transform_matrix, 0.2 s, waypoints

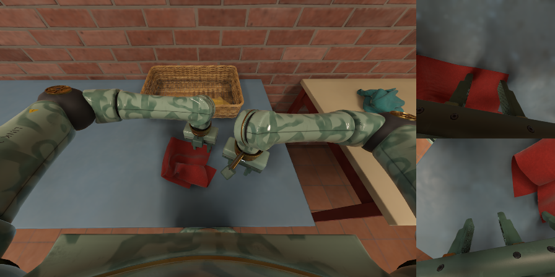R 337 -99 64, 0 0 -100, 46 89 0, 44. L 444 25 14, -1 0 -100, -24 -97 0, 46. Base. Head 0 56. Camera 163 0 497, 56 0 -83, 0 -100 0
right matrix: -0.890 0.456 -0.004 0.337 0.456 0.890 -0.002 -0.099 0.002 -0.004 -1.000 0.064; gripper: 0.044
left matrix: 0.970 -0.243 -0.005 0.444 -0.243 -0.970 0.005 0.025 -0.006 -0.003 -1.000 0.014; gripper: 0.046
base: 0.000 0.000 0.000
head: 0.001 0.978

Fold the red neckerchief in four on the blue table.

right matrix: -0.889 0.458 -0.004 0.338 0.458 0.889 -0.002 -0.099 0.003 -0.003 -1.000 0.064
left matrix: 0.970 -0.243 -0.006 0.445 -0.243 -0.970 0.002 0.026 -0.007 -0.001 -1.000 0.012; gripper: 0.036
base: 0.000 0.000 0.001
